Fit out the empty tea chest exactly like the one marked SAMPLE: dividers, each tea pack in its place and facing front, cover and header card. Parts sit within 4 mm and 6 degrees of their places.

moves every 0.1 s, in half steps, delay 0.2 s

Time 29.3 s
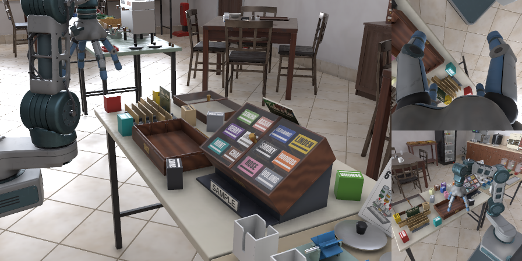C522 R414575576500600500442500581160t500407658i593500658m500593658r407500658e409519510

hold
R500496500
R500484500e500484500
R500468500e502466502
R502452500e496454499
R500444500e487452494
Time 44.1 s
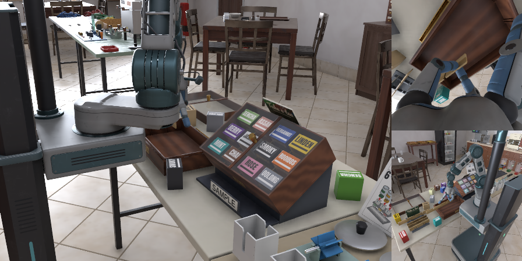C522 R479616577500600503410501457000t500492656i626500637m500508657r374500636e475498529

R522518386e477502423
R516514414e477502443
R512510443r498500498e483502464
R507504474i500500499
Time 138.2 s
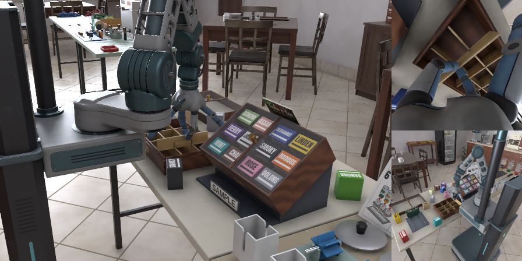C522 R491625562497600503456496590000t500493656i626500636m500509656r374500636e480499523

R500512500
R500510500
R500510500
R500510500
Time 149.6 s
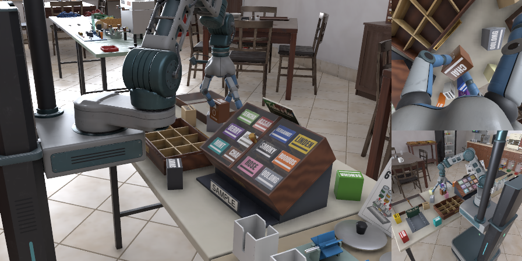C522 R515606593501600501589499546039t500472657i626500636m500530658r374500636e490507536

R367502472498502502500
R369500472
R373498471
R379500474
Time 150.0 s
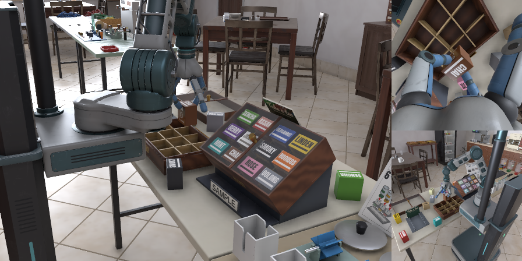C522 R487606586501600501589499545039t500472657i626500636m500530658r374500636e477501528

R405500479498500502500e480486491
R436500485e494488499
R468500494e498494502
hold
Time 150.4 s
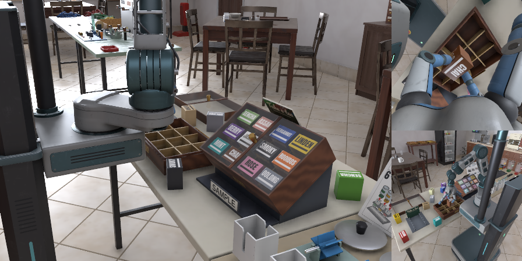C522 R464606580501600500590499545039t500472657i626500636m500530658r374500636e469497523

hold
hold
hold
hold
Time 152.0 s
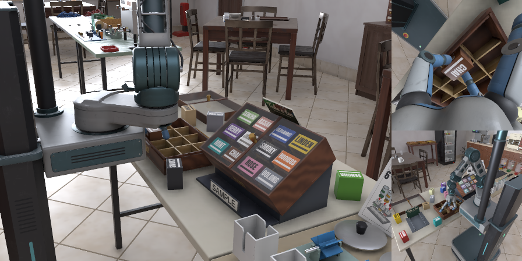C522 R461627580500600500590500544039t500472657i626500636m500530658r374500636e468503538

Rt500489500m500505499
Rt500490500m500505499
Rt500497500m500505500
Rt500503500m500503501
hold
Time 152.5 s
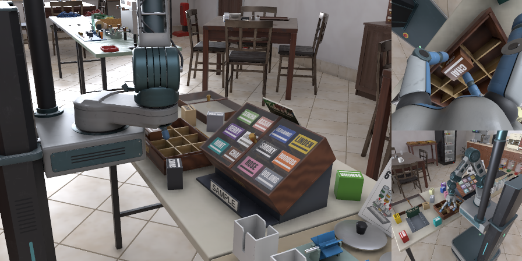C522 R461627580500600500590500544054t500461657i626500636m500534657r374500636e468503538

hold
hold
hold
R500482500t500497501i498500502m500501500r502500502
R504462501500498500500
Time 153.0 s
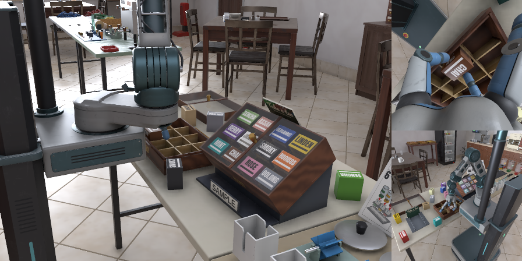C522 R461627580500600500590500544053t500465657i626500636m500537658r374500636e468503538

R521446516500490500500t500497500
R543442535500480500500m500501500
R567462557500470500500
R584490570498462500500
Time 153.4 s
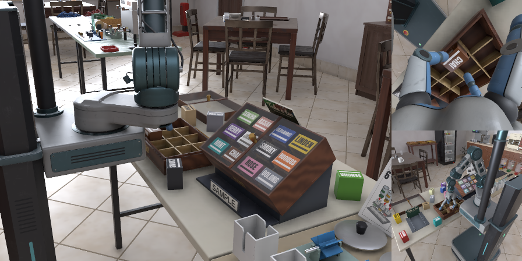C522 R464618582500600500587500549057t500462658i624500638m500538658r376500637e469500534

R594504576498456500500
R594506576500456498500
R593504572502458498500
R593506574502458500500
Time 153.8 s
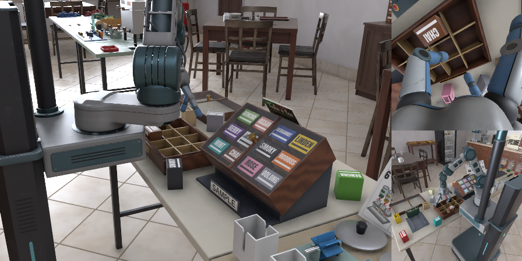C522 R482615597499600499570501572058t500461657i624500638m500538658r376500638e477502542

R593506574502458500500e544544553
R591506575502458498500
R586504569502460498500
R577504565502464500500
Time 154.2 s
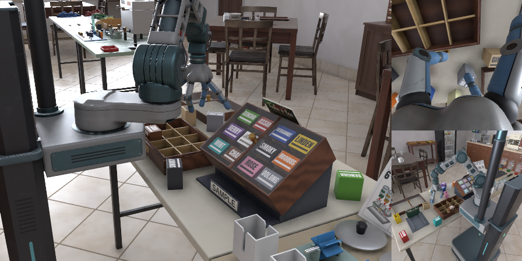C522 R499616612499600499547501588058t500461657i624500638m500538658r376500638e486510554

R560504548502472500500
R540502531502482498500
R517500515502492498500
R505500505
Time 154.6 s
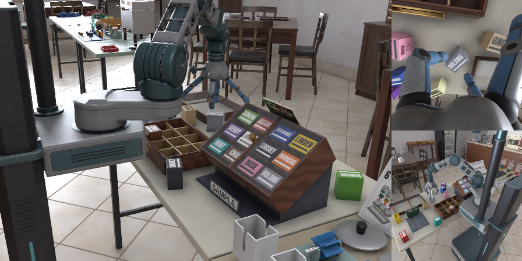C522 R515617625499600499522501598058t500461657i624500638m500538658r376500638e494518565

R500500500
hold
R498502500
R500514498
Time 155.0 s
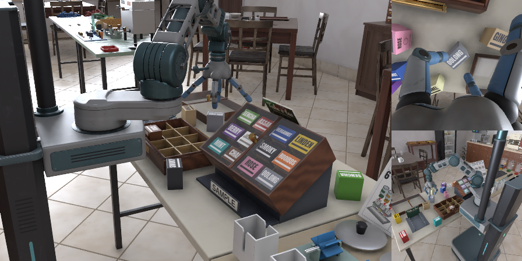C522 R518617627500600500518500598058t500461657i624500638m500538658r376500638e495520567

R499530496502502498500
R499540496
R500542498
R500538500
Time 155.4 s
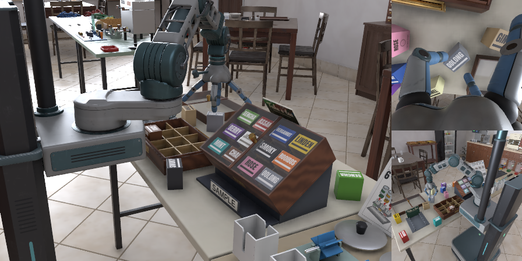C522 R517620627500600500519500598058t500461657i624500638m500538658r376500638e495521567

R500530500
R500516500
hold
R500500500
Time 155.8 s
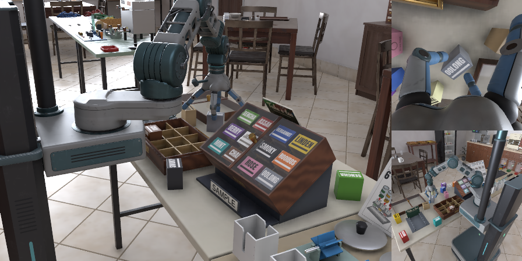C522 R517629627501600500519500598058t500461657i624500638m500538658r376500638e495524570

hold
Rt500510500i502500498m500494500r498500498
hold
Rm500494500
Rm500494500
hold
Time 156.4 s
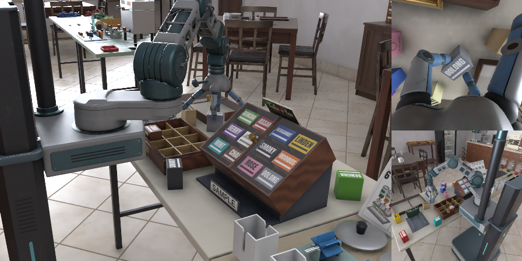C522 R517629627501600501519499598045t500470657i625500636m500534658r374500636e496524570

Rt500501500m500494499
Rt500502500m500492499
Rt500504500m500492498
Rt500505500m500491498
Rt500506499m500491497
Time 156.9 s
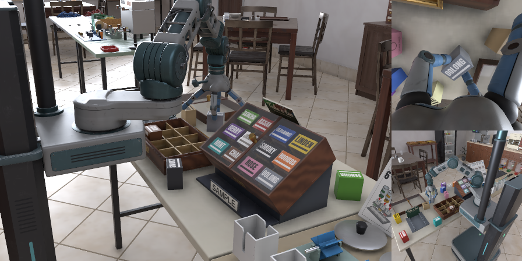C522 R517629627501600501519499598041t500470658i626500636m500530658r374500636e496524570

Rt500507497m500490496
hold
hold
R501490484500488500500
R501478463500472500500
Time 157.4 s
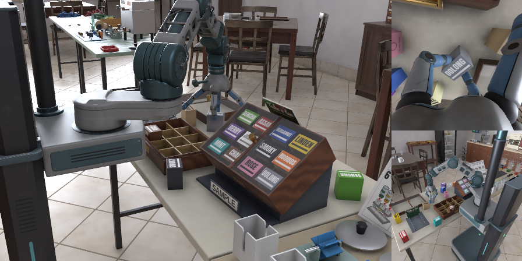C522 R517629627501600500519499598039t500471658i626500636m500529658r374500636e496524570

R502458436500454500500
R500446414500440500500
R495442399500430500500e484446403
R486444393498422500500e477450400
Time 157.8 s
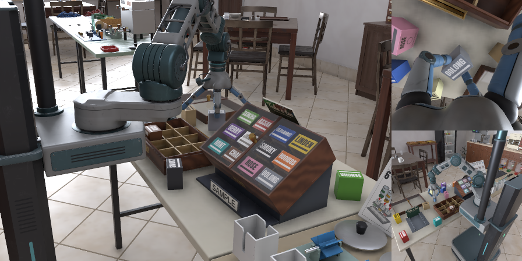C522 R518623617501600501494499600039t500472658i626500636m500529658r374500636e495519563

R476450393496418501500
R464456393498416500500
R452466393498416502500
R442474395498418502500
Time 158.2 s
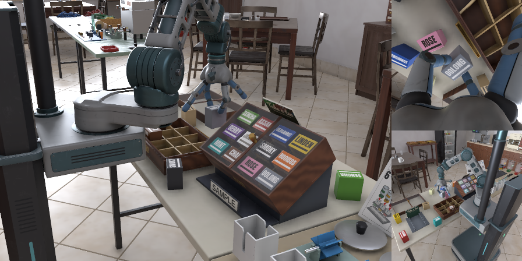C522 R515612594501600501439500580039t500472658i626500636m500529658r374500636e491507541

R431484401498420500500
R421492405498422500500
R418496408496424501500
R416498410498426500500
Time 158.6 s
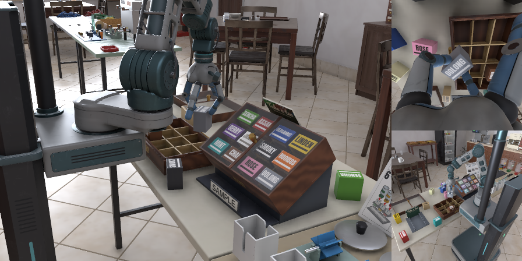C522 R502607572500600502405500530039t500472658i626500636m500529658r374500636e481498521

R419500415498428502500
R427500422498434502500e458490428
R444500441498450500500e463496446
R462500460498468500500e473498464
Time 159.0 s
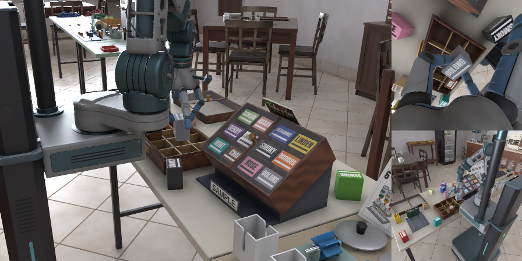C522 R487607555500600501402500482039t500472658i626500636m500529658r374500636e472493503

R483500483498486502500e487500484
R495500495498496502500
hold
hold
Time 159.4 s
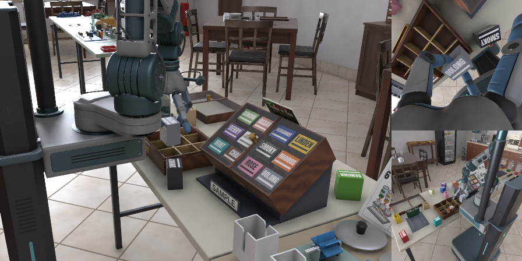C522 R479607545500600501410500456039t500472658i626500636m500529658r374500636e466492494

R500518500500502502500
R500538500
R500556502500502502500e506514546
R500562502
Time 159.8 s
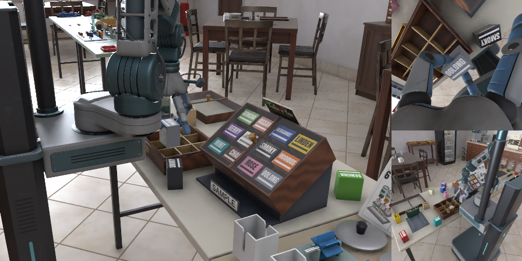C522 R478609545499600501410499457039t500472658i626500636m500529658r374500636e466492495

R500560498
R502552500
R500538500
R500524500
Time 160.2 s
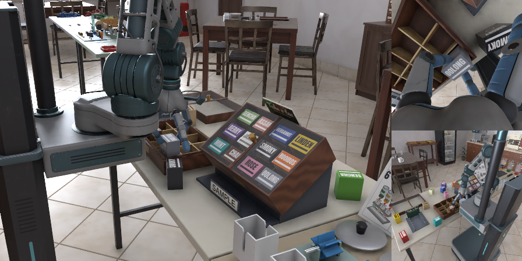C522 R479622545498600500410498457039t500472658i626500636m500529658r374500636e469496506

R500512500
hold
hold
Rt500490500m500507500
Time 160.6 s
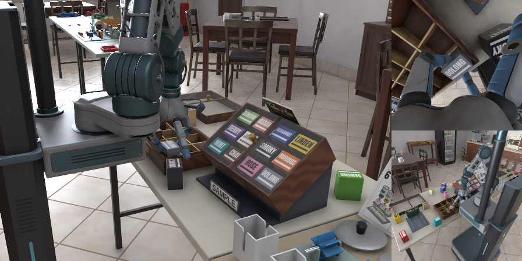C522 R478627545498600500410498457039t500472658i626500636m500530658r374500636e471498512

Rt500491499m500506500
Rt500492498m500505499
Rt500497500m500503500
Rt500501501m500501500
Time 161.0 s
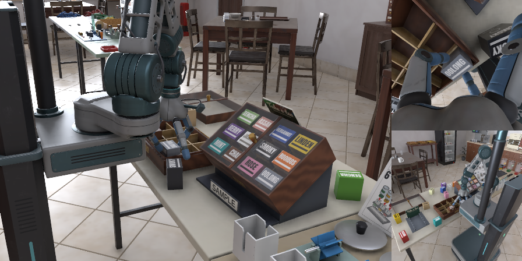C522 R478627545498600501410498457049t500465657i626500636m500533658r374500636e471498512

Rt500502501m500499500
Rm500499500
Rt500501500
Rt500501500
hold
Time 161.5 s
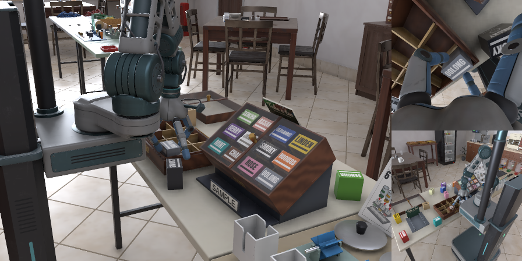C522 R478627545498600501410498457052t500464657i626500636m500535658r374500636e471498512

hold
R500478500t500488500i498500502m500512500r502500502
R504454499500502500500t500486500m500514500
R522428498500506500500t500489500
R544412498500512500500
R571414499498520500500
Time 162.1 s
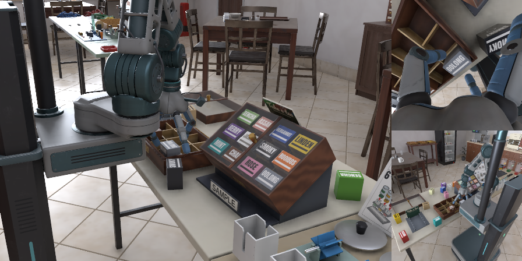C522 R479622545498600501409499458068t500456657i625500637m500543658r375500637e469496507

R591422497498526500500
R602426499498528500500
R605426497498530500500
R605428497498530498500
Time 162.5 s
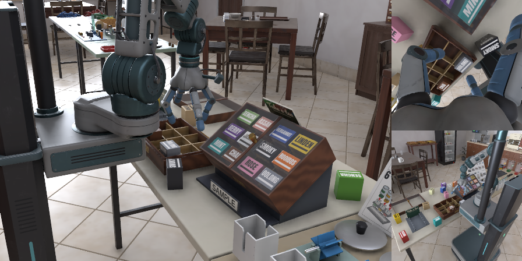C522 R495602545498600501404499473078t500452657i624500638m500548658r376500638e468493495

R605428497498528498500
R604428499498528498500
R606428499498530500500
R608432498498530500500
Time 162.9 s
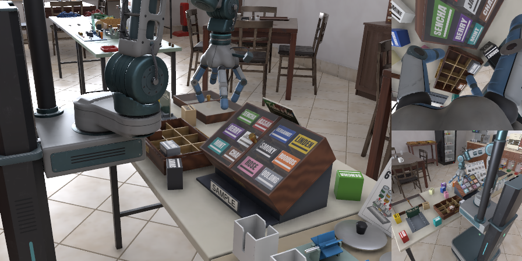C522 R517586545499600501400499494078t500452657i624500638m500549658r376500638e472493495

R609438498498532498500e558518530
R615452497498534498500
R621470496500534498500
R626498499500536498500
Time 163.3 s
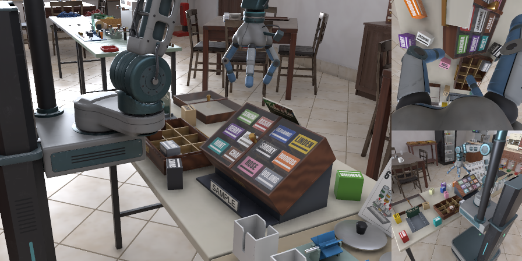C522 R537573545498600500401498514078t500452657i624500638m500549658r376500638e482495501

R622524500500536498500
R613550497500534498500
R607570496500532498500
R602582499499532496500
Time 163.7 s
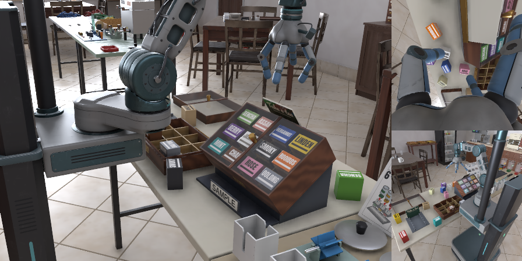C522 R566572545498600500409498541078t500452657i624500638m500548658r376500638e501502510

R596588500499530496500
R585596498500526498500
R575602498500524498500e565578522
R547610499499516496500e543566514
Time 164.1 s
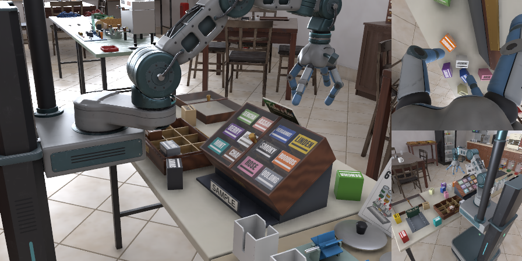C522 R587589545499600500420499561078t500452657i624500638m500548658r376500638e519515517

R520610500e523550506
R506586499
R502558500
R500532502
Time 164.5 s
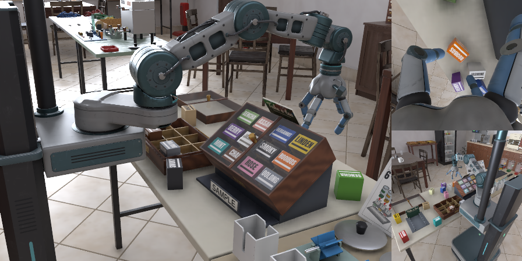C522 R595609545499600500426499568078t500452657i624500638m500549658r376500638e529529521

hold
hold
hold
R497516496500498500500
R497530494500494500500
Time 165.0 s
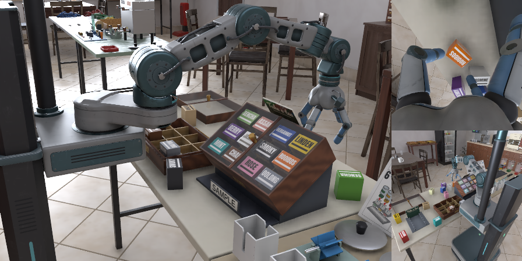C522 R595617545500600500426500568078t500452657i624500638m500549658r376500638e530532521

R497540494500494500500
R498542498
R500538500
R500530500
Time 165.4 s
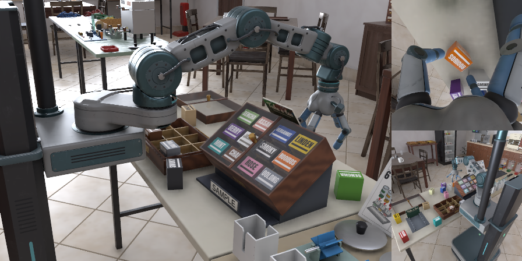C522 R595623544500600500424500565078t500452657i624500638m500549658r376500638e531534521

R500516500
hold
R500500500
hold
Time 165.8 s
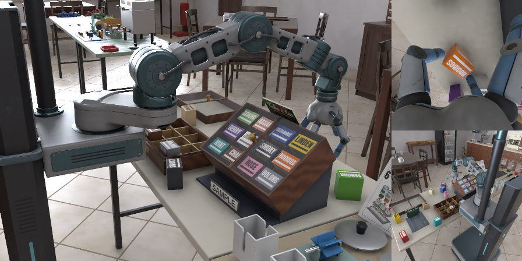C522 R595629544500600500424500565078t500452657i624500638m500549658r376500638e532537521

Rt500509500i502500498m500492500r498500498
hold
Ri502500498m500492500
hold
Rt500501500m500496500
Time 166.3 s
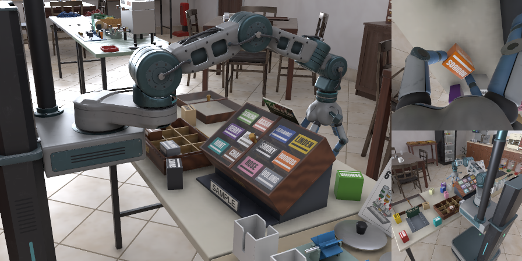C522 R595629544500600500424500565064t500459657i625500636m500542658r374500636e532537521

Rt500502500m500495499
Rt500504500m500493498
Rt500505500m500492498
Rt500505500m500492498
Rt500506499m500492498
Rt500506498m500491498
hold
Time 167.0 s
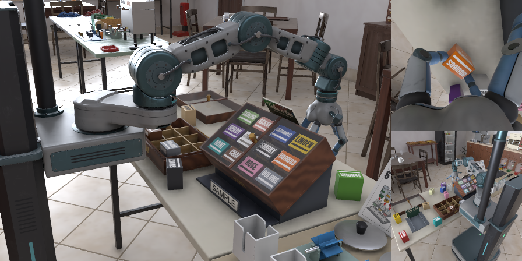C522 R595629544500600500424500565060t500461658i626500636m500539658r374500636e532537521

hold
R500478498
R500450498
R500414500
R497390505
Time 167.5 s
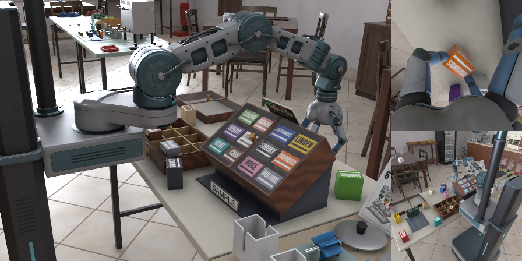C522 R595628544500600500424500565059t500462658i626500636m500540658r374500636e532536521

R482384524500502500500e472452503
R464394547500504500500
R446416571500508502500
R431436590500510502500
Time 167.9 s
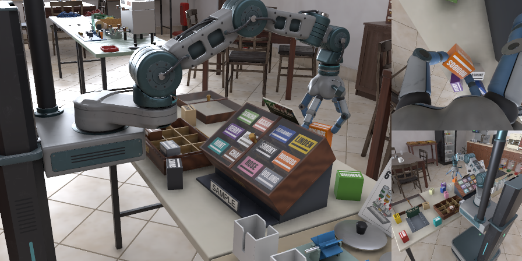C522 R593606546501600500425500566059t500461658i626500636m500540658r374500636e527526521

R423448598498512502500
R418450595498512502500
R406460583500512502500
R392472565500514502500
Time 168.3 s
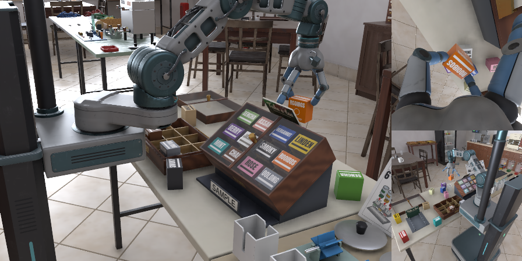C522 R579591563501600500430500571059t500461658i626500636m500540658r374500636e517516527

R381490536500514502500e432462484
R374508511500514502500e429464466
R375524483500514502500e428466452
R377534464500512502500
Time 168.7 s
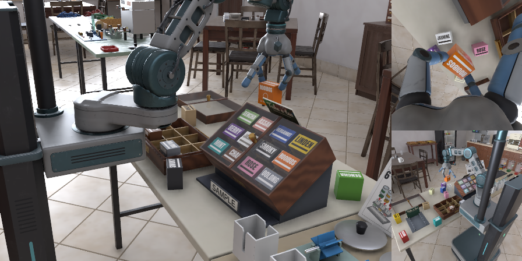C522 R557585576501600500437501578059t500462658i626500636m500540658r374500636e504507528

R382542455500512502500
R383546451500512502500
R383546451500510502500
R385544450500510502500
